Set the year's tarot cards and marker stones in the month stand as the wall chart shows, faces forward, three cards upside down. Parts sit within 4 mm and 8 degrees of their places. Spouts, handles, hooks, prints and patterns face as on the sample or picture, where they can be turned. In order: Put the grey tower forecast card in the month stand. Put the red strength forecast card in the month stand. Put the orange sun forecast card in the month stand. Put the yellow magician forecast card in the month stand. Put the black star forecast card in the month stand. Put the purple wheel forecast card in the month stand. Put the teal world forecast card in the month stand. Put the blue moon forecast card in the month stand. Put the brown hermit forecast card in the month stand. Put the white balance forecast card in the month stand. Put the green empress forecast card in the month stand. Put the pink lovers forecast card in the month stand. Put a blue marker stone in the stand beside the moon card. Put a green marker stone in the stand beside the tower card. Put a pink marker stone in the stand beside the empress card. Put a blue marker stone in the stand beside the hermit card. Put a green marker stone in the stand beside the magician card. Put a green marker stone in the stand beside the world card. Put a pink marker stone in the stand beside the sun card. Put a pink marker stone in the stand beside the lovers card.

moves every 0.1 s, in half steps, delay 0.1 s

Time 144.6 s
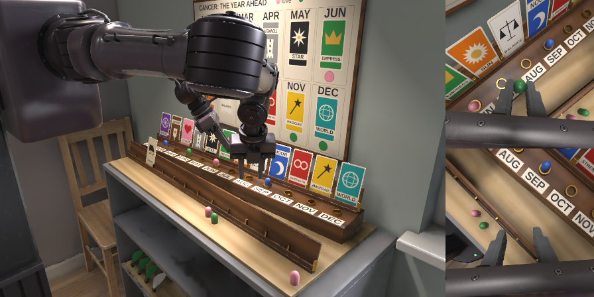C521 R516600445500594534600500498038e497514353 L502597496554584499499499400017e406518540

L496498500 B500492500
B499484500
B499475500
B499466500
B499460500
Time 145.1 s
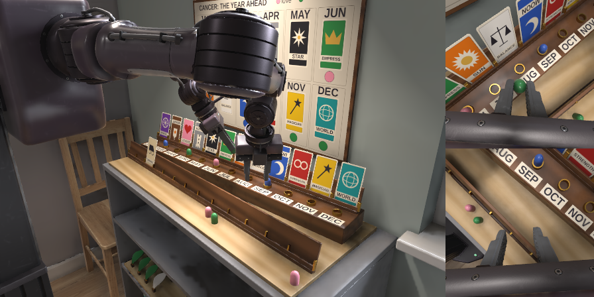C521 R520600440501594534600500498038e501514348 L507597491555584499499499400017e410518535

B498455500
B498450500
B498447500
L496498500 B499446500
B499447500
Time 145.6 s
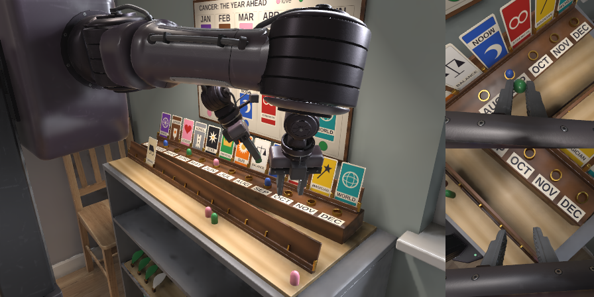C521 R539600419500594534600500498038e518514329 L526597470554584499499500400017e427518516

B498447500
B498450500
B498454500
B499460500
B499466500
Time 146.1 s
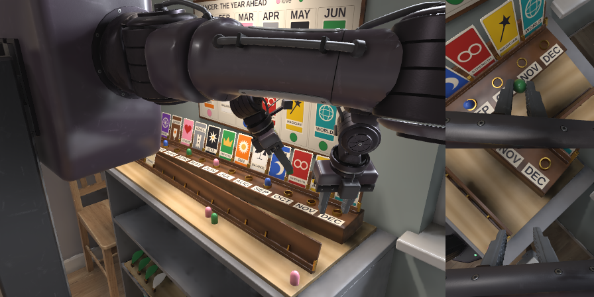C521 R557600399500594534600500498038e537514308 L544597450554584499499500400017e446518496

B499473500
B499481500
B500489500
hold
hold
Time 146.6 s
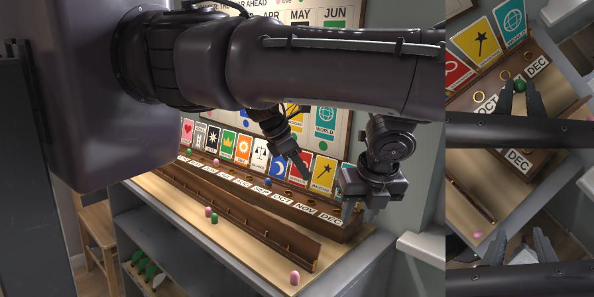C521 R565600391500594534600500498038e546514298 L552597441554584499499500400017e454518486

hold
hold
hold
hold
hold
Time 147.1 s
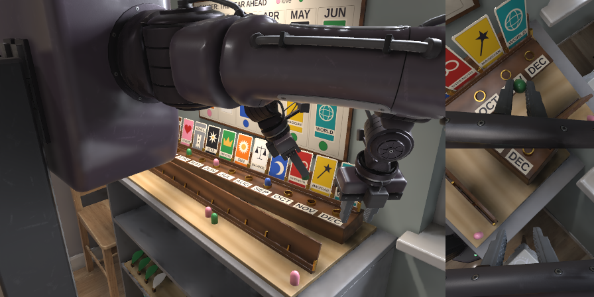C521 R565600391500594534600500498038e546514298 L551597442554584499499499400017e455518486

hold
hold
hold
L503510506
L511526513
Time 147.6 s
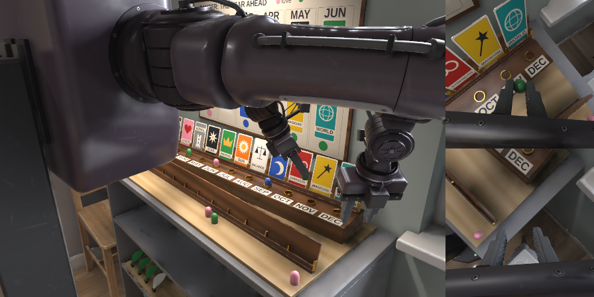C521 R565600391500594534600500498038e546514298 L552597442554584499499499400017e455518486

L523548526
L532564535
L526566531
L517558522
L507540509
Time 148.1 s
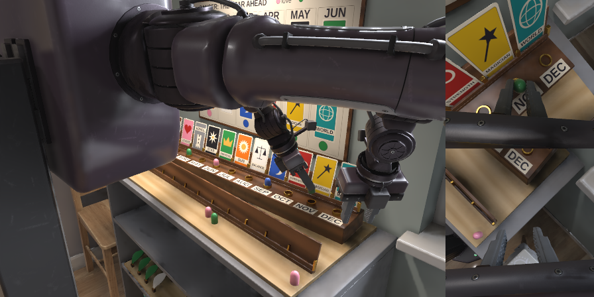C521 R565600391500594534600500498038e546514298 L559613449554584499499499400017e458525482

L498520502
L496506500500500498500
hold
hold
hold
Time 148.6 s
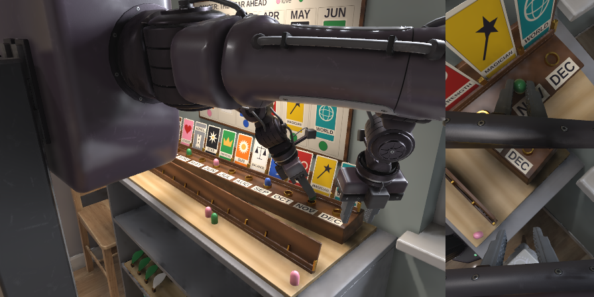C521 R565600391500594534600500498038e546514298 L559617450555584499499499400017e458529481

L496502500
L496504498502502500500
L496506498
L496506498500500500500
L494506499
hold
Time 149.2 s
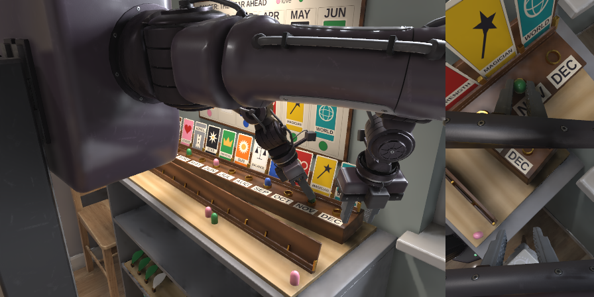C521 R565600391500594534600500498038e546514298 L559619450554584499498500400017e458529480

L494502501500500502500
L494502501501500508500
L496504500500500520500
L500504500501500528500
L500504502501500526500
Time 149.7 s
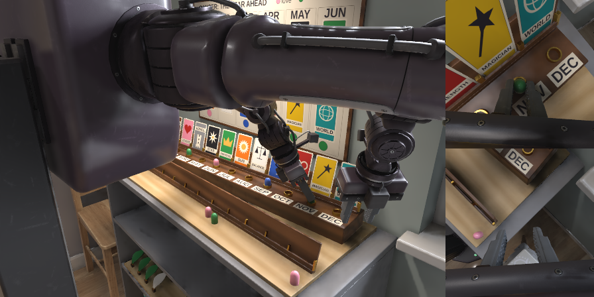C521 R565600391500594534600500498038e546514298 L559620450548588499498500400017e461529478

L500504500500500518500
L498500500501500510500
hold
hold
hold
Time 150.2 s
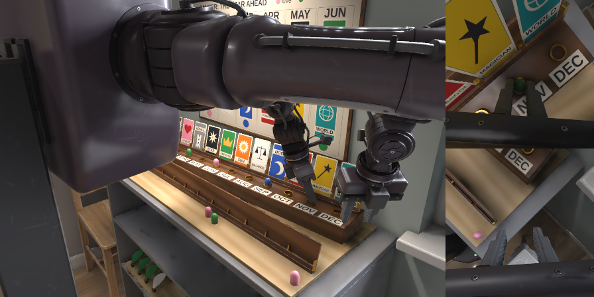C521 R565600391500594534600500498038e546514298 L560621450534594499498500400017e469528470

L496500500500500500521
hold
R498498498500502500500
hold
hold
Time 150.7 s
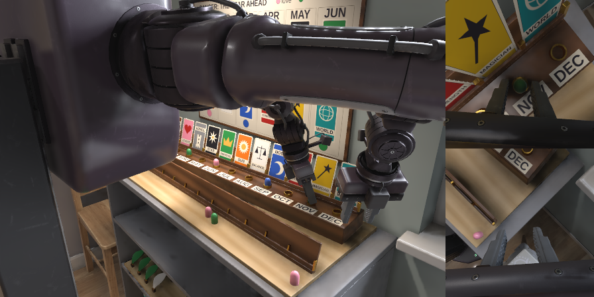C521 R565600391501594534600500498038e546514298 L559622450534594499498500400038e469528470

R496498500 L498494500
L498484500
R496498500500498500500 L496470498
L496450500
L492432503
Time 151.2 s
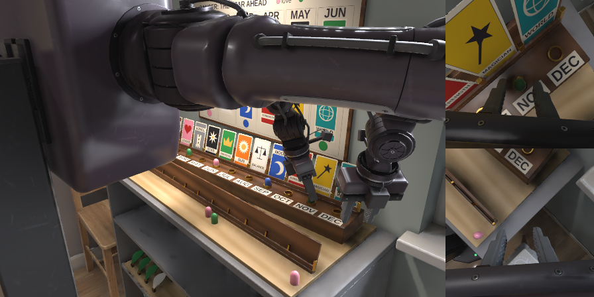C521 R565600391500594534600500498038e546514298 L560617450534594499498500400038e468526470

R492500503 L467436514
R483502510500502500500 L443448527
R455510533500504498500 L422470537
R431516552500506498500 L412486542
R422520559500508500500 L406496545
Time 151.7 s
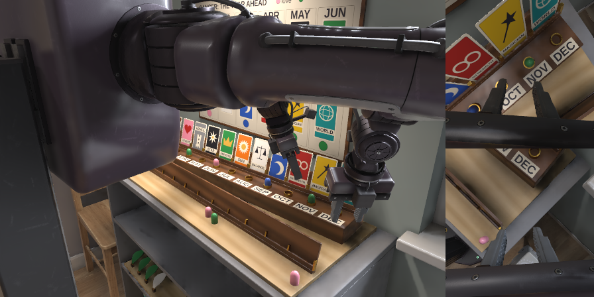C521 R559602396501594534600500496038e548514301 L547604456534594499498500400038e459518483

R422520561500508500500 L408496542
R422520559500508500500 L410494540
R424520557500508500500e538506592 L410494540e418486539
R424520557500508500500e535508601 L408494542
R422520559500506500500e526516610 L408494542
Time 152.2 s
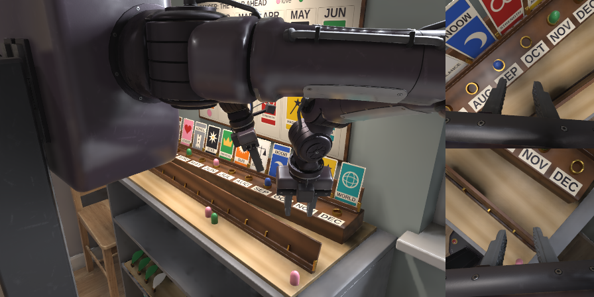C521 R538608412504594533599500489038e558516320 L522603468535594499498500400038e436516496

R420522559500506500500e517524615 L408496544
R422520561502508500500e507524618 L408494544
R422520561502508500500 L408494542
R422520559500508500500 L408494540
R422520557500508498500 L410494540
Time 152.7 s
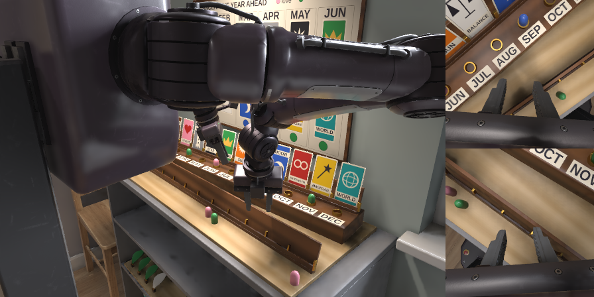C521 R517615429506594533598500482038e562522351 L497602480535594499498500400038e408514501

R424520557500508498500 L410494540e406490484
R424520557502508500500 L410494540
R424522557502508500500 L416494538
R431526550500506500500 L438498525
R444528540500504500500 L467498514
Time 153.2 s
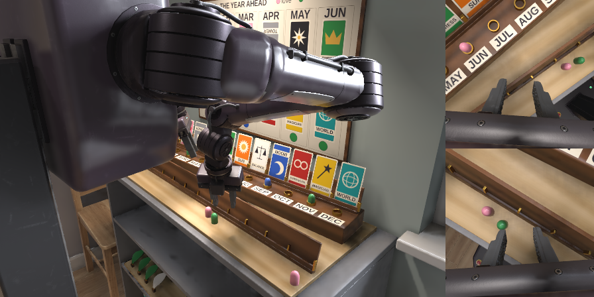C521 R496621445509594533597499474038e551531381 L473600491535594499498500400038e380513496

R468528524 L490498503
R491524507502502500500
R500514498
L500498496
hold
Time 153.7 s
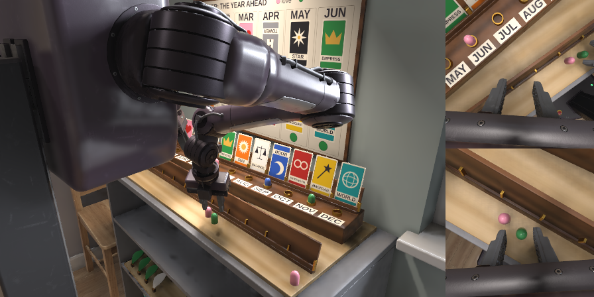C521 R490627450510594533596499472038e543537389 L471600492534594499498500400038e376513494

L498498498500498500500
hold
hold
hold
R502498496 L500498496
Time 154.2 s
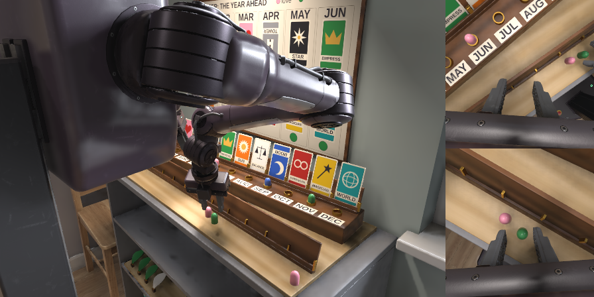C521 R489627450510594533596499472038e543537390 L471600492534594499499500400038e376513494

R502498496 L499498494
R501498494 L501498494
R502498496
L502498496
hold
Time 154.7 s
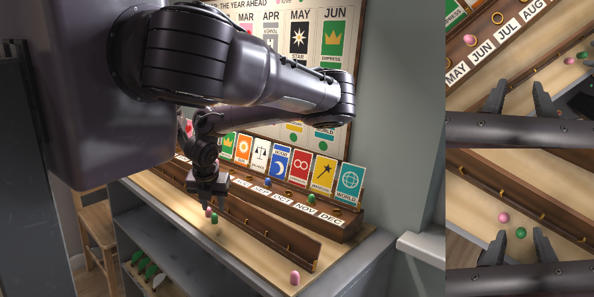C521 R490627449510594533596499472038e543536389 L471600492534594499498500400038e376513494

hold
R499506494500500502500
R499514492
R501524494
R502528496
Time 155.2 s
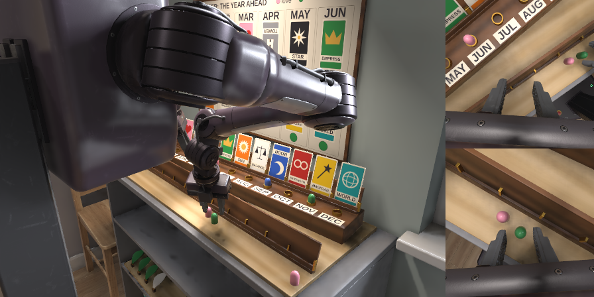C521 R490629449509594533596500472038e544537388 L471600492534594499498500400038e376513494

R500524496
R500516496
R498508498
hold
hold
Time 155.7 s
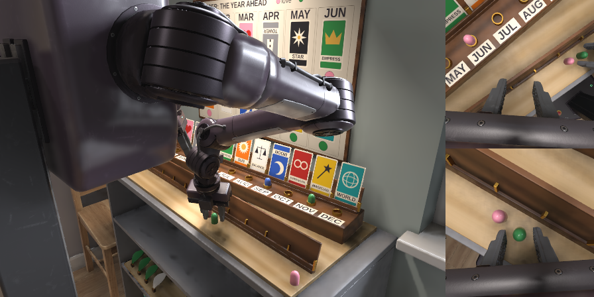C521 R490634449509594533596500472038e543540388 L471600492534594499498500400038e376513494

hold
hold
hold
hold
hold
R498498498500500500462
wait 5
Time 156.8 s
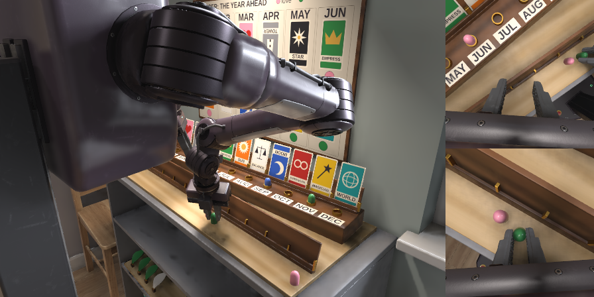C521 R490634449509594533596500472017e543540388 L471600492534594499498500400038e376513494

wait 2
R500486496
R500470496
R502446498
R504428498
R508418497
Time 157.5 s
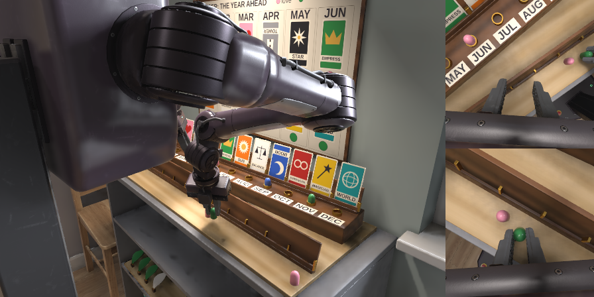C521 R490628449509594533596500472017e544537388 L471600492534594499498500400038e376513494

R519420494502498500500
R551444488504494500500
R581474483506492499500e552466426
R597492481508492499500
R599500481508492499500
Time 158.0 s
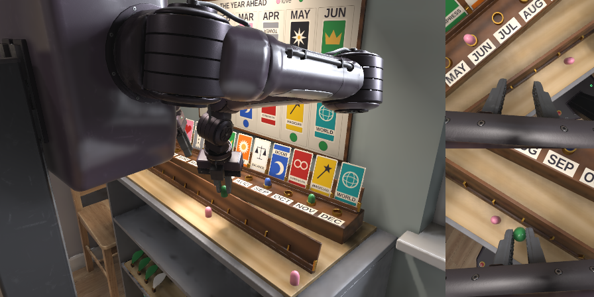C521 R500611447508593536597501476017e553527379 L471600492534594499499500400038e376513494

R597500481508490499500
R595500481508490499500
R595500481508492499500
R597500481508492499500
R599500481508490499500
